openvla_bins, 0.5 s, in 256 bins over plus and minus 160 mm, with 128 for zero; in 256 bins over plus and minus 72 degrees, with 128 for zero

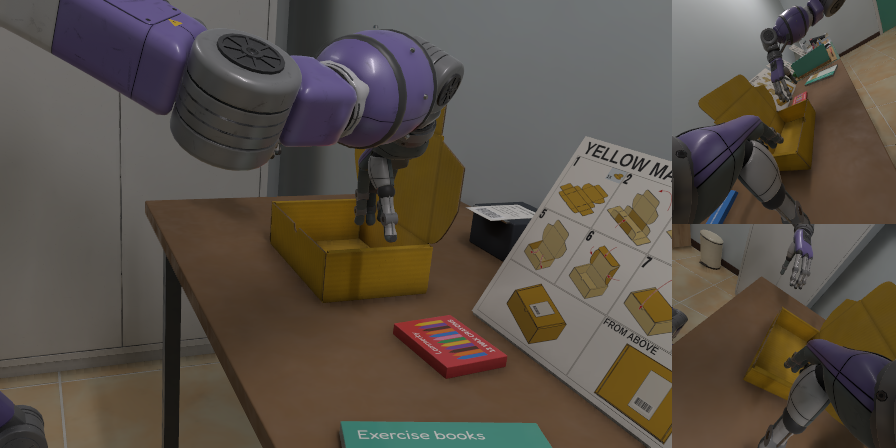R 53 0 942, -4 98 19, -25 -19 95, 96, tips 15 -12 123, 21 104 125, 4 106 125, -13 107 122. L -165 -125 1222, 8 98 19, -79 -5 61, 96, tips 15 12 123, 21 -106 124, 4 -106 125, -13 -107 122. Base. Camera 1172, 8 -95 -31

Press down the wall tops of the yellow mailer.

140 148 130 119 118 124 255 128 128 128 128 128 128 128 128 128 128 128 128 128 128 128 128 128 128 254 128 128 128 128 128 128 128 128 128 128 128 128 128 128 128
